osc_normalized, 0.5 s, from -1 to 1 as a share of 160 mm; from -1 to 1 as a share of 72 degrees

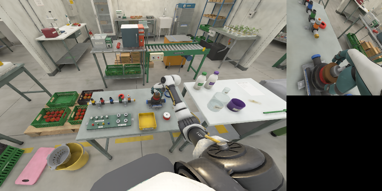R 558 -360 93, 0 0 -100, 88 48 0, 65, tips 15 6 124, 24 87 126, 6 87 125, -10 40 66, -21 39 60. Base. Head -22 46. Camera 66 -35 685, 64 -26 -72, -38 -93 0

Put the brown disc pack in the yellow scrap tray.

[-0.002, 0.002, 0.001, 0.002, 0.002, 0.026, 0.00, 0.001, 0.033, 0.000, 0.000, -0.045, 0.000, 0.001, -0.049, 0.000, 0.000, 0.000, 0.000, 0.000, 0.000, 0.000, 0.000, 0.000, 0.000, 0.000, 0.000]
